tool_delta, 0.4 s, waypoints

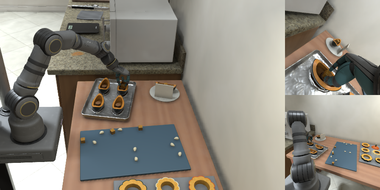R -57 832 1270, 0 100 0, 100 0 -10, 10, tips 13 22 104, 13 53 105, 6 37 57. Base. Camera 1746, 3 58 82, 100 -5 0

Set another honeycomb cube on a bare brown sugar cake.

R461515475500500524506t500497500i500507500m500499503 B500500500
